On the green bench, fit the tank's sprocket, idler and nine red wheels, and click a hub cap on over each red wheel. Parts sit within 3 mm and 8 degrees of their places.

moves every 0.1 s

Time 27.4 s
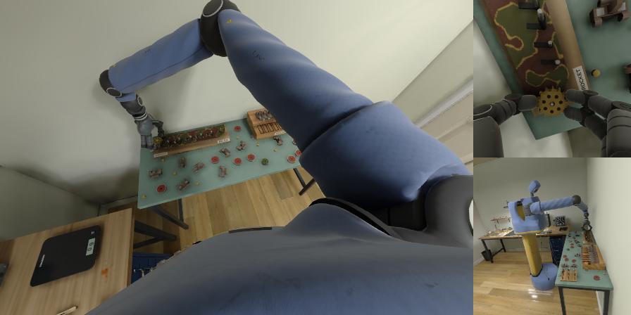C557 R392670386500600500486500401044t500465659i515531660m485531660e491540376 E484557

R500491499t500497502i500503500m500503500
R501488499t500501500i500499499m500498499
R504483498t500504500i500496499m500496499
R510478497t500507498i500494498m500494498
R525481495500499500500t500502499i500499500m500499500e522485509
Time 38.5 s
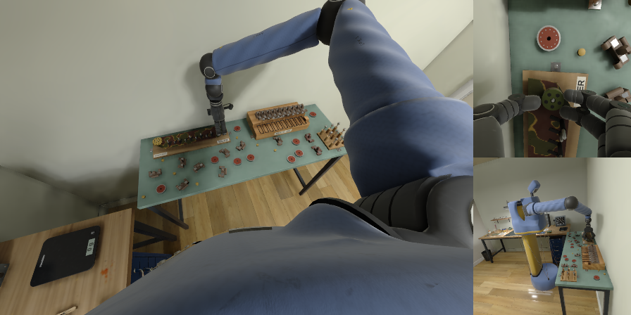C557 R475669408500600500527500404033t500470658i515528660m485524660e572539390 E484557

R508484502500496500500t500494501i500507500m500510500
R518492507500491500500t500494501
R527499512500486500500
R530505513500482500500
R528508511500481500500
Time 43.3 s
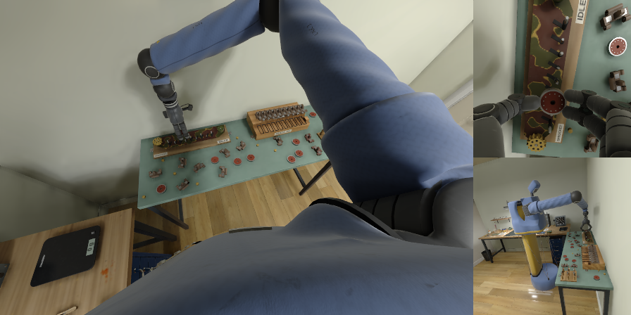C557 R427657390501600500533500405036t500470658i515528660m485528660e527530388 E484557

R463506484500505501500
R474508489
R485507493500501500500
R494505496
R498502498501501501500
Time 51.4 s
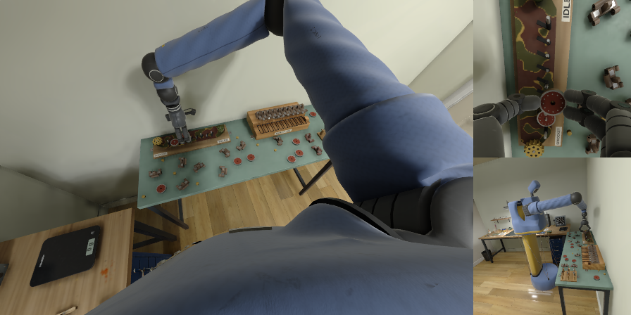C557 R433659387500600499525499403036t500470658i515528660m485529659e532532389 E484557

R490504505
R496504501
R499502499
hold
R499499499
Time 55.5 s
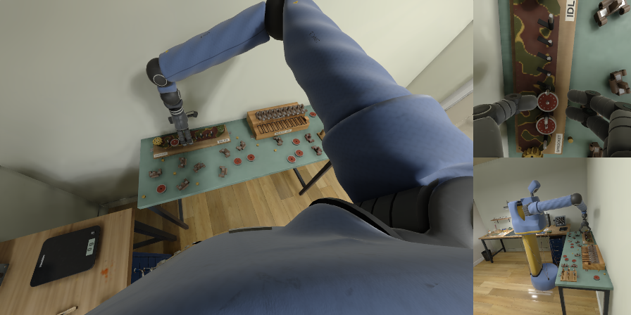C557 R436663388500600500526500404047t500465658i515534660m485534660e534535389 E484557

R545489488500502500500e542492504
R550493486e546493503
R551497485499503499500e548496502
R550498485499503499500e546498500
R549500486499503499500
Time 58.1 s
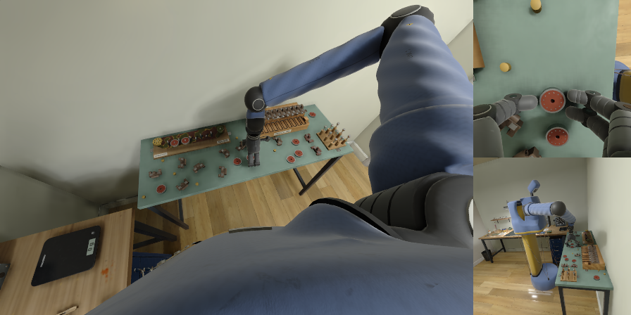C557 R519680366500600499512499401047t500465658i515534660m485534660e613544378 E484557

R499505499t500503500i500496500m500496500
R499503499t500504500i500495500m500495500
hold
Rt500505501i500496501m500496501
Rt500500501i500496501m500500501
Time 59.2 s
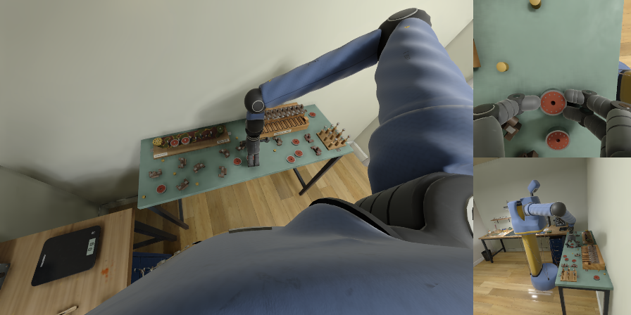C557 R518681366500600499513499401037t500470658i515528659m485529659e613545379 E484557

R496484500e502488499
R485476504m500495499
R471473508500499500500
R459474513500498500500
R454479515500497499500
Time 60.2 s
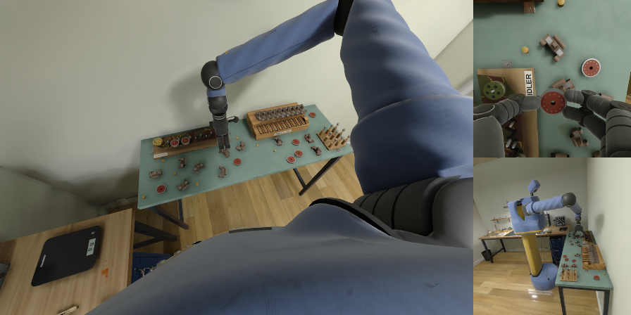C557 R479662380501600500521500402036t500470658i515528660m485528660e579532388 E484557

R448491517500497501500
R449491518500497501500e455498503
R449493517501497500500e453496502
R451495516501497500500
R454497514
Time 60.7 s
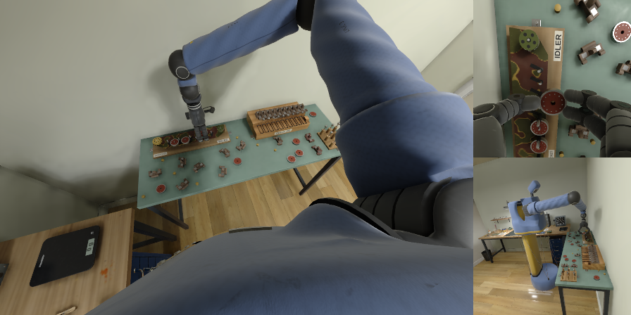C557 R452658390501600499526499404036t500470658i515528660m485528660e553529390 E484557

R464502511501499501500
R474504508501499501500
R486504504501499501500
R494504501
hold
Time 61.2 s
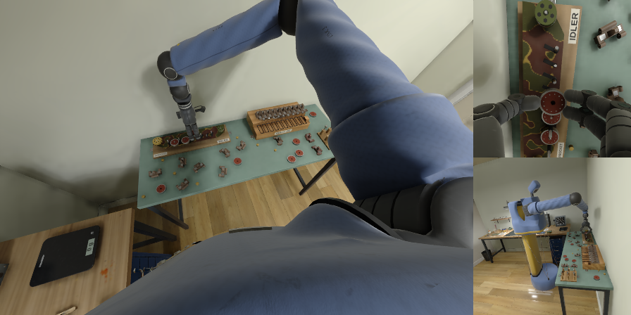C557 R443661393500600500527500404036t500470658i515528660m485528660e543532390 E484557

R499500499
hold
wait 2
R500501498
R501503498
R501506499
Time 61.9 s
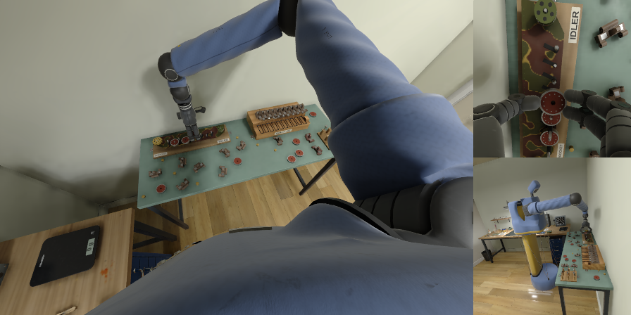C557 R443662393500600500527500404036t500470658i515528660m485528660e543533390 E484557

R500509499
R499511499
R499510499
R500508499
R500506498
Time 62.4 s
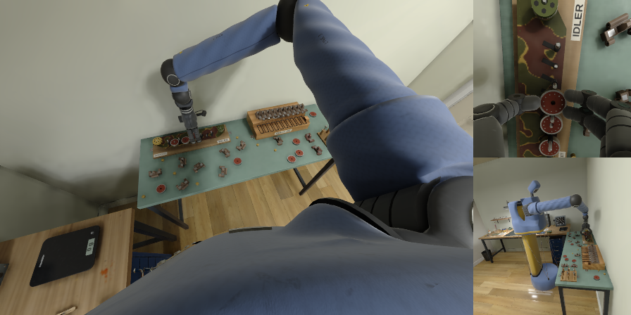C557 R443667393500600500527500404036t500470658i515528660m485528660e542537390 E484557

R500507498
R500508498e496505500
R500507499
R499505499
hold
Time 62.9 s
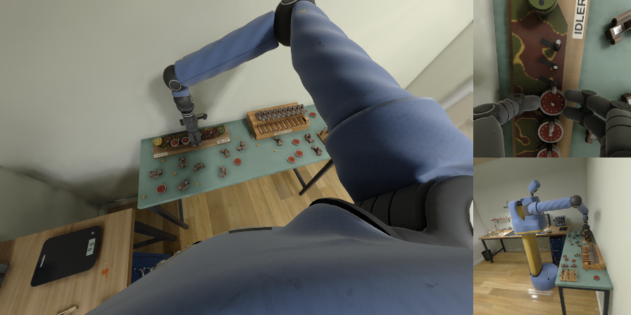C557 R443672393500600500528500404036t500470658i515528660m485528660e541540391 E484557

hold
hold
Rt500504500i500496499m500496499
Rt500501500i500499500m500499500
R499498499t500499500i500501500m500501500
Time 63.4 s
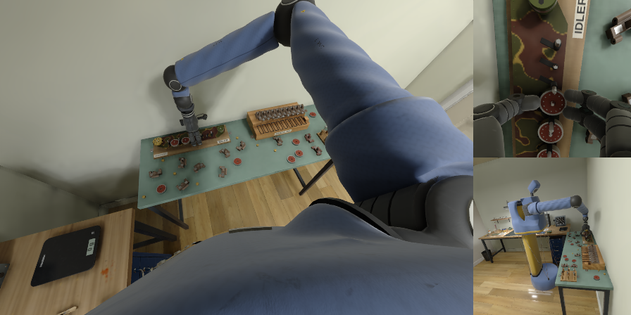C557 R443672393500600500527500404037t500469659i515528660m485529660e541540391 E484557

Rt500498499i500502500m500502500
R499495499t500497500i500503500m500503500
R500489499t500501500i500500499m500499500
R504481499500499500500t500497500i500504500m500503500
R510477499m500503500
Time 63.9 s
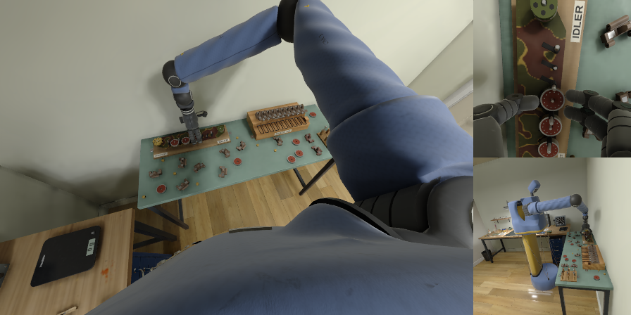C557 R444667393499600500528500404043t500466658i515531660m485531660e543537390 E484557

R524479499500498499500t500497500
R539484499500496499500
R549488499500494500500m500501500e547488499
R554491499499494500500e550488497
R553493499499493500500
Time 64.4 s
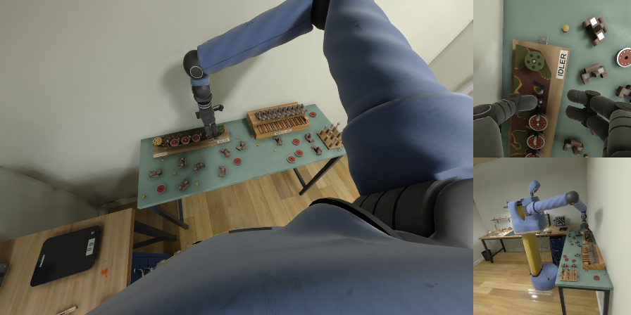C557 R467660393499600500537500407047t500464658i515534660m485534660e563529390 E484557

R553495499500492499500
R553495499500492499500
R552496499499492499500
R554498499499491499500e550497488
R554499499500491500500e550495485
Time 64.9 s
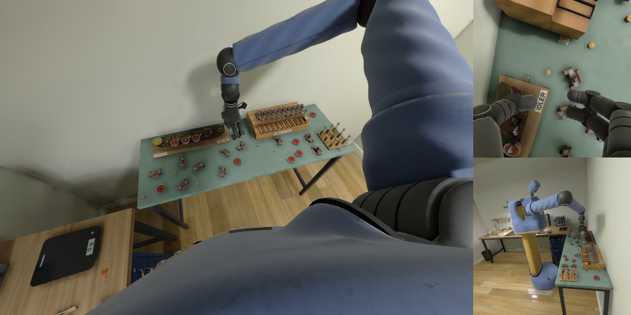C557 R497659393500600500551500414047t500464658i515534660m485534660e591526385 E484557

R554499499500491500500
R554499498500491499500
R554499499500491499500
R553501499500491499500e547501478
R553502499499490499500e547500476
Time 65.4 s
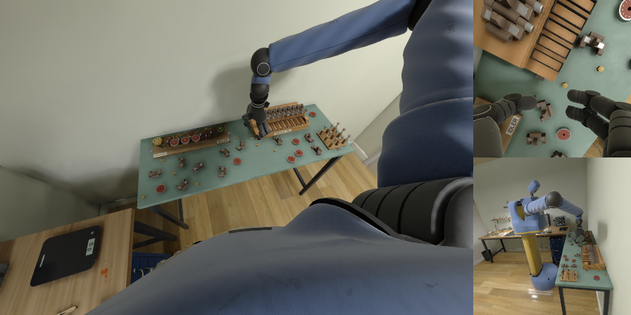C557 R525659393499600500565501424047t500464658i515534660m485534660e618525374 E484557

R554502499500490499500e545503474
R554503499500491499500e546509472
R553505499500492499500e550521469
R553506499500492500500
R553507498500492500500
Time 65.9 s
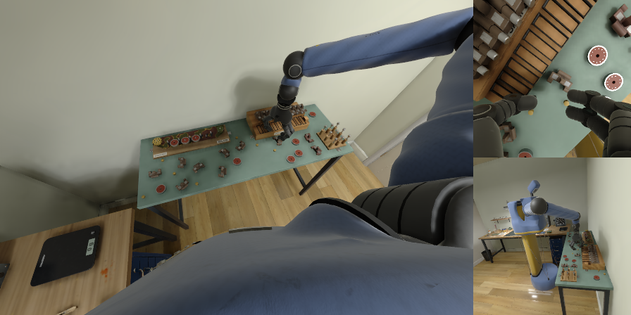C557 R555662393499600500577501436047t500464658i515534660m485534660e644532357 E484557

R552507499500493499500
R551510499500493499500
R548514499500494499500
R543516499500495499500e527518472
R532516499e518518480
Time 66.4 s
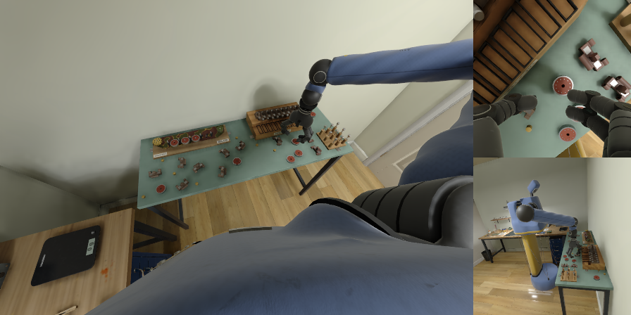C557 R578669393499600499584500445047t500464658i515534660m485534660e661539340 E484557

R522516499501498499500
R510512499
R503507499500499500500
hold
hold
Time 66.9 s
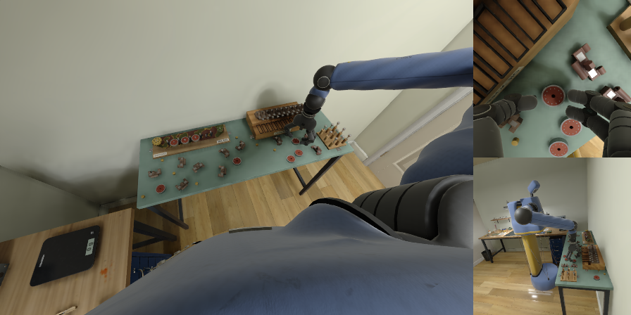C557 R584674393500600499585500447047t500464658i515534660m485534660e664542337 E484557

hold
hold
R500503499
R500508499
R500510499
R500509499
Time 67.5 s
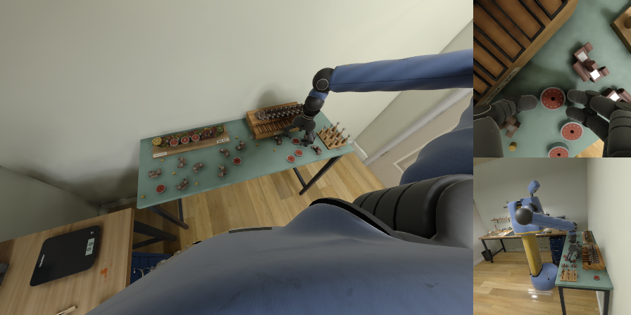C557 R585677393500600499585500447047t500464658i515534660m485534660e663543338 E484557

R499506498e502511499
R499504498t500503500i500496500m500496500e503511497
R500503498t500504500i500495500m500495500
R499502500m500495500
R499501500t500506500i500496500m500495500
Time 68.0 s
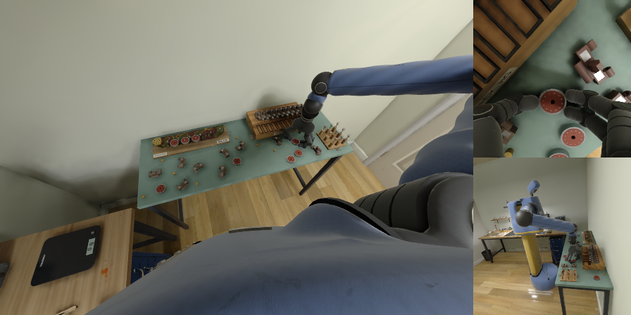C557 R585681394500600499585500447040t500468658i515530659m485530659e663547338 E484557

Rt500500501i500500501m500496501
Rm500499501
Rt500501500i500499500m500499500
Rt500504498i500497499m500498499
Rt500506498i500495499m500496499
R499499499
R499492499t500506499m500496499
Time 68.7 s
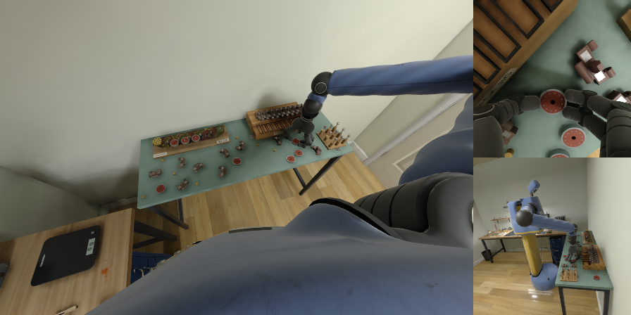C557 R585681394500600500585500447036t500470658i515529659m485528659e664547338 E484557

R496484499500501500500i500495499m500495499
R483476499500503500500
R469472499500504500500
R457474501500505499500
R450478501500506499500e471490532
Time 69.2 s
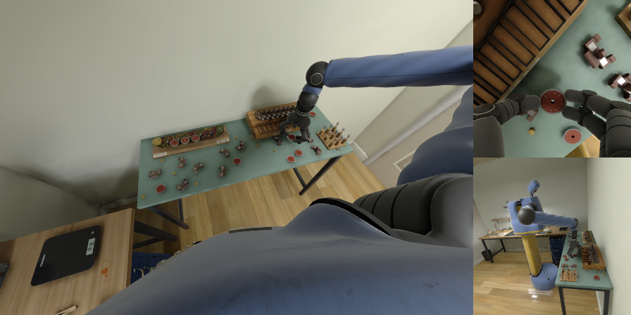C557 R573670394500600500582500442036t500470658i515529660m485527660e659544343 E484557

R447483501500508500500e468490533
R446485500500509500500e466494533
R446488500500509500500e465497532
R445489500500509501500e462496531
R445490501500509501500e460496530
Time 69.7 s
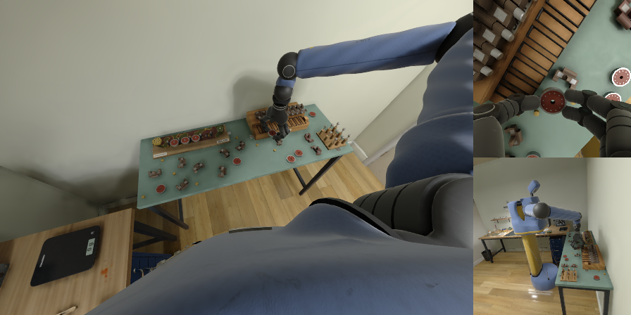C557 R545663394500600500571500430036t500470658i515529660m485527660e640539361 E484557

R445490501500510500500e457497530
R445492500500511500500e457498528
R445492500500510501500e457498525
R446493501500510501500e456498523
R446494501501510500500e449487523
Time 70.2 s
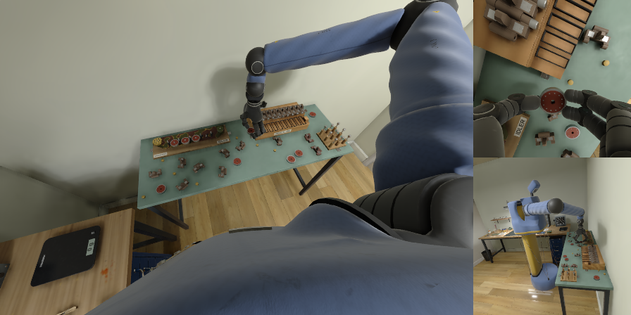C557 R516660395500600499556500417036t500470658i515529660m485527660e615537377 E484557

R445495500501510500500e447486521
R444494501500510501500e451494517
R447496500500510501500e452504515
R446496501501509500500e452503514
R445498500501508500500
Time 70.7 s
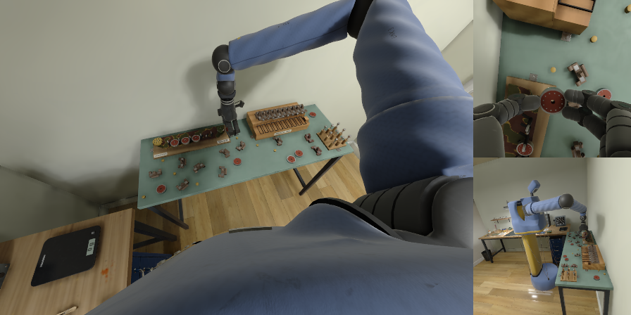C557 R487658397500600500540500408036t500470658i515529660m485527660e586533387 E484557

R446500500500508501500e448498509
R448499500500507501500e447488506
R452501500501505500500e452496505
R462504499501504500500e463505503
R473505500500503501500
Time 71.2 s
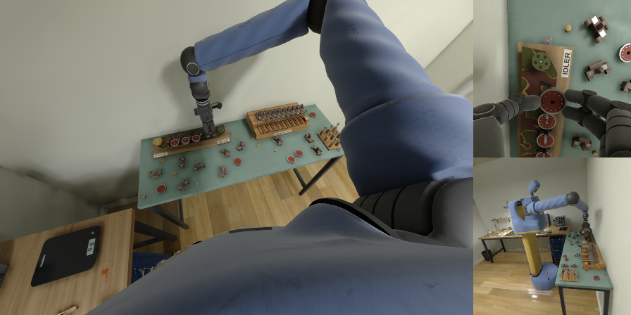C557 R461659397501600500529500404036t500470658i515529660m485527660e560531390 E484557

R484505500
R493503500
R497502499
hold
R499499498501500500500
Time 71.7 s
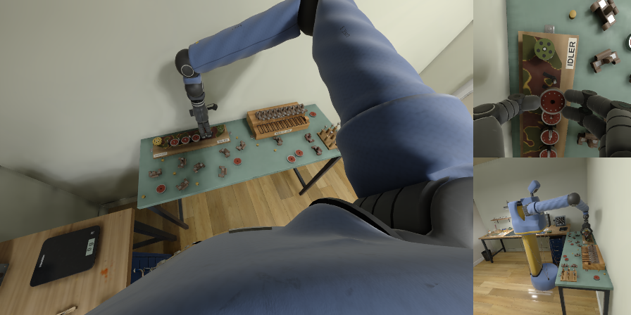C557 R457661397500600499528499404036t500470658i515529660m485527660e556533391 E484557

hold
hold
hold
hold
R499500499
R499503498
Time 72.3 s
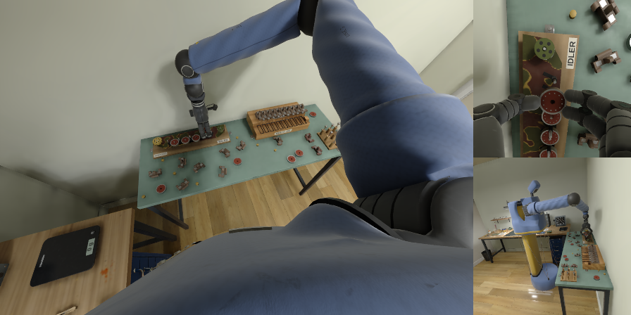C557 R457661397500600500528500404036t500470658i515529660m485527660e556533391 E484557

R500507498
R500509498
R500510499
R499510499
R499508499
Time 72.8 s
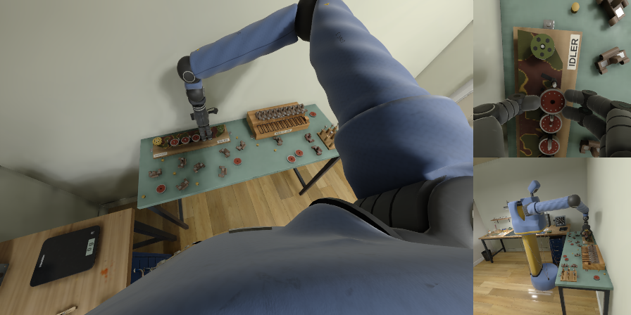C557 R457667397500600500528500404036t500470658i515529660m485527660e555536391 E484557

R499506499
R500506499
R500508498
R500508499
R499505499
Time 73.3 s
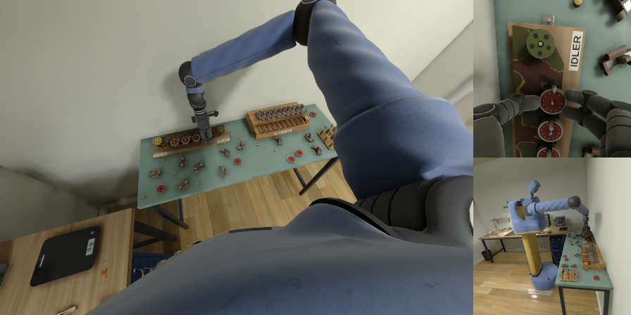C557 R457671397500600500528500404036t500470658i515529660m485527660e555539391 E484557

R499501499
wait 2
Rt500503499i500497499m500497499
Rt500501500i500499500m500499500
R499498499t500498500i500502500m500502500
Rt500497500i500503500m500503500
R500495499t500497500i500503500m500503500
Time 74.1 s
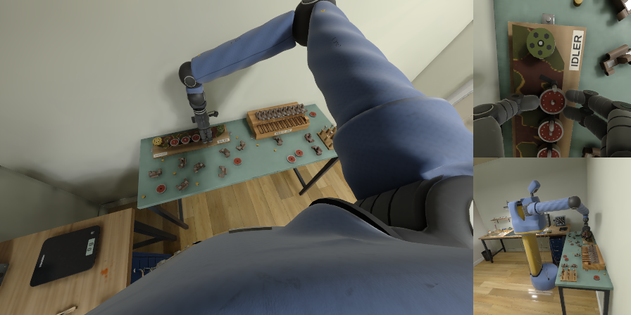C557 R457671397500600500528500404041t500467659i515531660m485530660e555540391 E484557

R500489499t500502500i500500501m500495500
R503481498i500499500m500496500
R509476496t500505499i500498499m500499499e512486499
R525479494t500504500i500496500m500497500e526486498
R539484492t500510500i500489500m500495500e540489497
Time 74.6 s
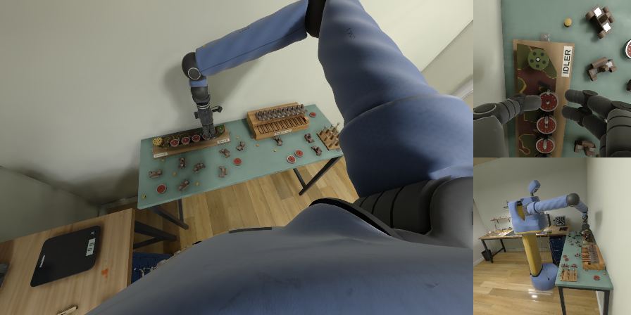C557 R465662396500600501528501404033t500472658i515528660m485526660e562534391 E484557

R549491489m500496500e548494495
R552493489t500502500i500495500m500495500e549495493
R554496489t500501500i500497500m500496500e552497490
R552497489i500498500e550500489
R553501488t500498500i500499500m500499500e551502487
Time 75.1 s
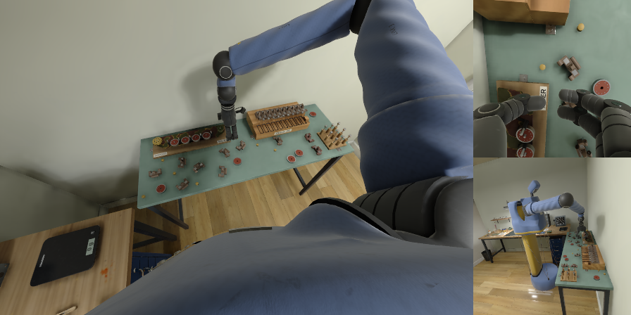C557 R493660390499600501528501404019t500478659i515520660m485519660e589531386 E484557

R553501489t500501499i500497499m500498499e552501484
R553504489t500502500i500499500m500499500e552504482
R553503489t500502500e551503480
R553505489t500504498i500497499m500498499
R553507488t500501500i500501500m500500501
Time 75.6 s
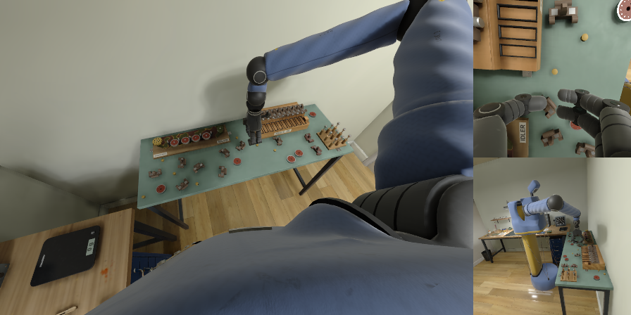C557 R519662385499600501528501404016t500480658i515518660m485518659e617532375 E484557

R553508489t500500501
R552510489m500501501e548509471
R549512489e543509471
R544514491e537510473
R534515492
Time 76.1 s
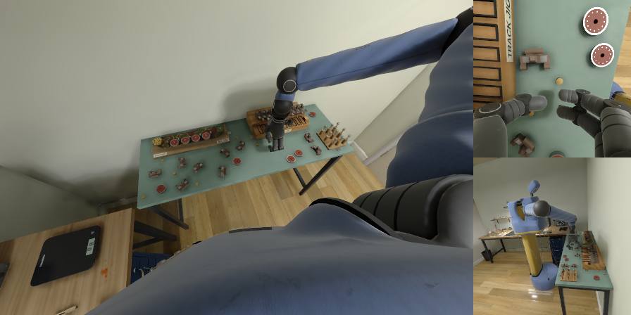C557 R546669380499600500528500404017t500480659i515519660m485519660e641536360 E484557

R522514495
R511511497
R504508498
R501503499
hold
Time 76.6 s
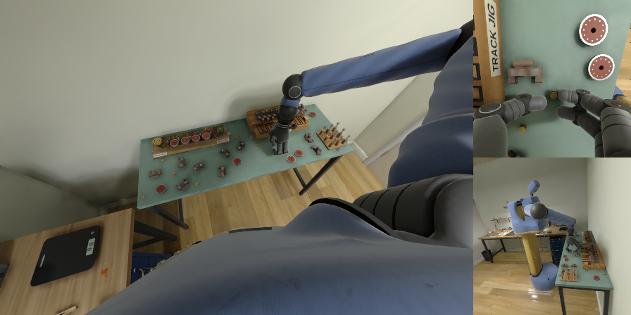C557 R552675379500600500528500404017t500480659i515519660m485519660e646540356 E484557

hold
hold
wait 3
R500503498
R500508498
R500510499
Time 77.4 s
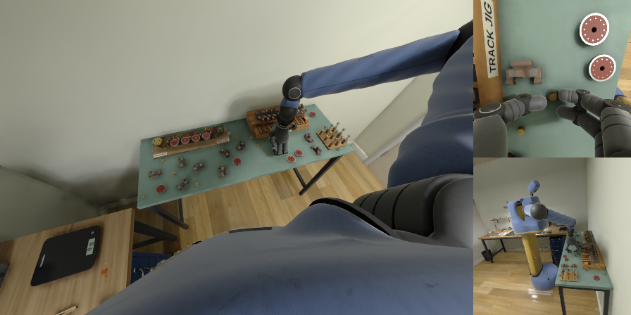C557 R552677379500600500528500404017t500480659i515519660m485519660e646541357 E484557

R500509499e500512500
R499507499e503515498
R499505499500501500500t500505500i500496500m500496500e503514498
R499502499i500495500m500495500e502508499
R500501498500500500500t500505500m500495500
